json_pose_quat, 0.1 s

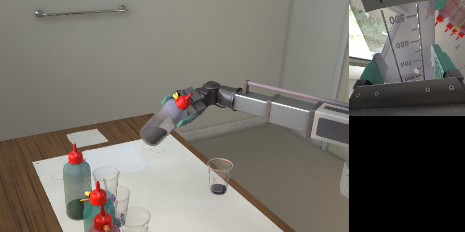R 507 -512 327, 96 25 -13, -27 73 -63, 82. Base. Camera 1128 617 876, -44 -80 -40, -88 47 3
{"arm": {"position": [0.507, -0.512, 0.327], "rotation": [0.645, -0.340, 0.669, -0.143], "gripper": 0.082}, "base": [0.000, 0.000, 0.000]}

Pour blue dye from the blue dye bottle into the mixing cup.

{"arm": {"position": [0.467, -0.528, 0.327], "rotation": [0.642, -0.413, 0.627, -0.155], "gripper": 0.078}}
